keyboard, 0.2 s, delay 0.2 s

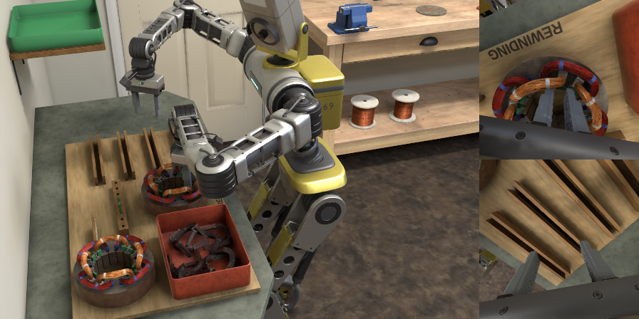R -299 855 1609, 0 100 0, -95 0 32, 60. L -152 933 1331, 0 100 0, -31 0 -95, 16. Base. Camera 1028, -1 54 84, 100 1 0

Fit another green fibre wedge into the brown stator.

L> a35 r16 s14 q7 z5
